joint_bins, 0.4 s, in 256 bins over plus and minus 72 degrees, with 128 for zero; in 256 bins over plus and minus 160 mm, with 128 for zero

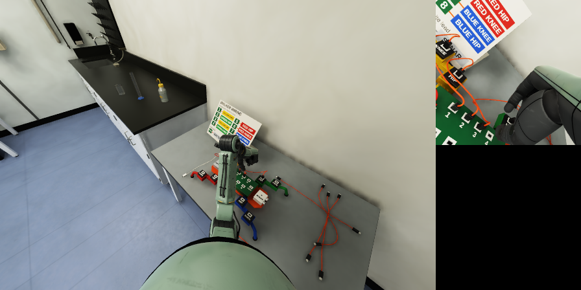R joints 6 24 114 -33 -110 16, 601 -155 178, -15 -15 -98, 70 -71 0, 13, tips 20 33 149, 21 79 150, 8 52 90, -13 48 80. Torso joints 623. Base. Head 0 44. Camera 112 0 807, 72 0 -69, 0 -100 0

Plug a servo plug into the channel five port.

128 128 128 128 128 128 180 128 94 126 128 159 125 128 128 128 128 128 128 128 128 128 128 128 128
